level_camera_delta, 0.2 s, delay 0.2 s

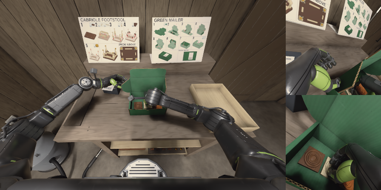R 25 522 380, -1 100 2, -4 -2 100, 8, tips 16 38 122, 21 60 124, 4 62 124, -12 66 121, -28 68 109. L -109 418 454, 89 44 -15, -17 1 -99, 36, tips 14 -22 124, 21 -73 125, 4 -73 125, -12 -74 121, -28 -75 109. Base. Head 0 49. Camera 1410, 0 75 66, 100 0 0

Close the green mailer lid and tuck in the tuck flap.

R502510498499500499512t500491502i500504501m500502501l500500500 L538499478500478498497t502498501i500504500m500504500r500504500l500504500 B500500500 E500499
